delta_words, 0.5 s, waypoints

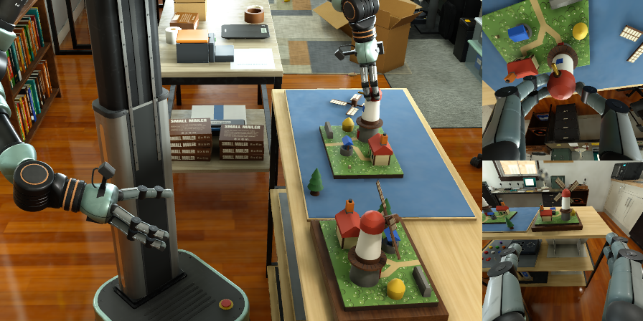R -145 672 872, 96 29 2, 4 -3 -100, 126, tips 0 -75 146, 12 74 147, -12 74 147. L 358 691 1446, 24 97 -7, 24 1 97, 38, tips 0 27 145, 12 -28 147, -12 -28 147. Base. Camera 862, 0 53 85, 100 0 0

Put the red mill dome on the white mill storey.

R right 0 tipaway 0 L down 1 open 13t500508500i500493500m500493500 B500500500
